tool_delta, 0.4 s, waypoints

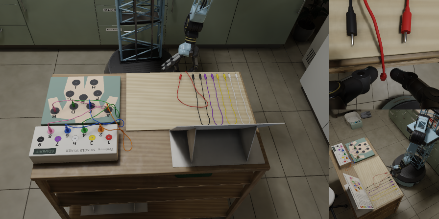R 182 1208 1178, -12 87 -49, -99 -9 8, 19, tips 0 -22 176, 30 123 159, 0 20 178, -30 124 157. Base. Camera 1970, 5 80 60, 100 -6 0

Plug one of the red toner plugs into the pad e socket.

R500500500500500500487t500506500i500503497m500492500r500500500 B500500500
